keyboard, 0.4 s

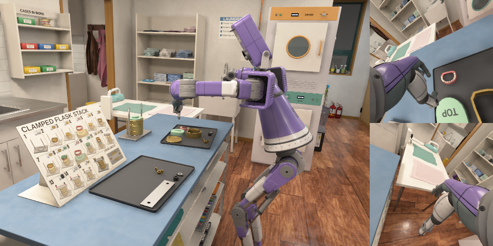R 281 368 2076, -2 100 -1, -68 -1 73, 96, tips 15 -9 124, 24 103 125, 6 103 125, -10 40 66. L -21 440 1646, 0 100 -1, 6 -1 -100, 28, tips 16 -17 115, 16 -77 116, 6 -43 73, -10 -41 65. Base. Camera 536, 1 28 96, 100 -4 0

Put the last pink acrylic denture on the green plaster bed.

L> d35 f39 w35 e18 z9 thumb 0 7 1 index -1 -7 2 middle 0 0 1 ring 0 0 1
